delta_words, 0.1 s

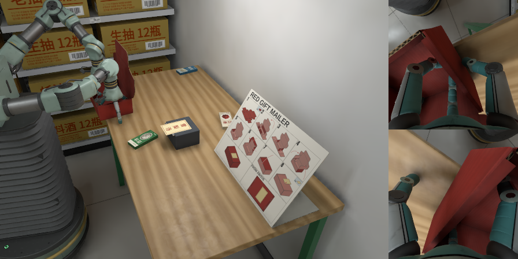R -382 815 1285, 1 100 1, -43 -1 90, 142, tips 0 -77 146, 73 42 144, -68 39 145. L -488 795 1475, 1 100 -1, -45 2 89, 38, tips 0 28 146, 21 -15 146, -22 -15 146. Base. Camera 828, 0 58 82, 100 0 0

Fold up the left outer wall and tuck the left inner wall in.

R left 2 down 18 near 1 tipnear 2 tipright 1 close 2t500502500i499497501m501498501 L left 5 down 9 away 3 tipaway 1 tipleft 1 close 28t500487495i485512493m516512493 B500500500
